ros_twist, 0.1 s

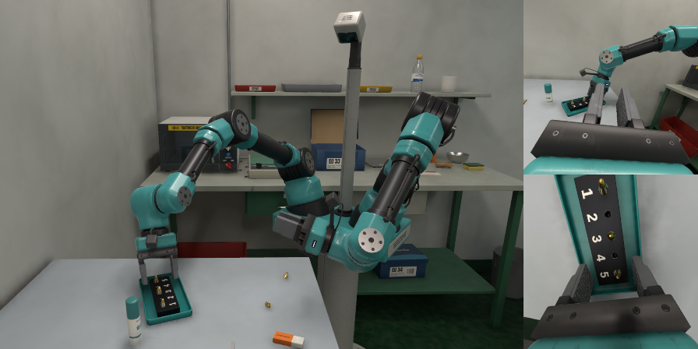R 828 -110 35, 18 31 -93, 86 -51 0, 63. L 677 152 195, 34 -90 26, -93 -36 -3, 23. Camera 1369 606 526, -78 -57 -25, -60 80 1

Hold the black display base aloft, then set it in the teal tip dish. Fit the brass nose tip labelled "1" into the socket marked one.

right_twist: {linear: {x: -0.001, y: 0.001, z: 0.173}, angular: {x: 0.00, y: 0.00, z: 0.00}}
right_gripper: {position: 0.063}
left_twist: {linear: {x: 0.000, y: 0.000, z: 0.000}, angular: {x: 0.00, y: 0.00, z: 0.00}}
left_gripper: {position: 0.023}
